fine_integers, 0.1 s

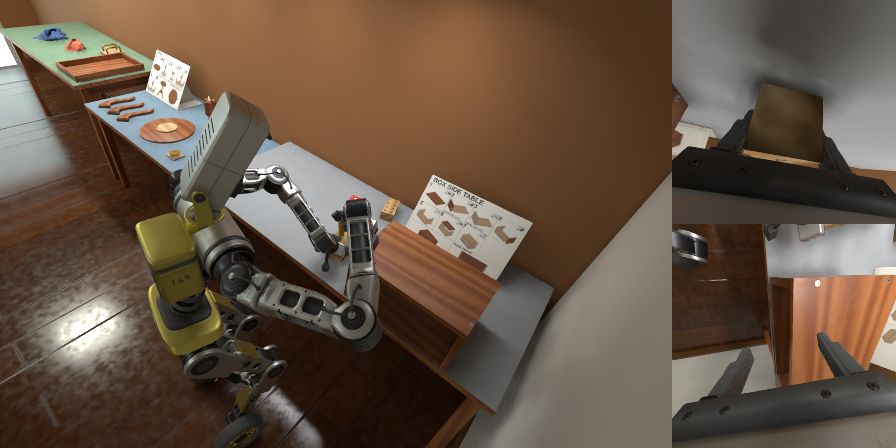R 405 -249 1038, 29 1 -96, 86 43 27, 85. L 520 10 776, 58 32 -75, -48 88 0, 70. Base. Camera -120 -736 1780, 48 58 -66, 82 -57 9
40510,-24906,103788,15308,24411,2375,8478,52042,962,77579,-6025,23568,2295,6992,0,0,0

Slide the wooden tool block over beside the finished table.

40501,-24924,103777,15308,24414,2385,8478,51257,-1236,77579,-6000,23574,2285,5970,3,3,1
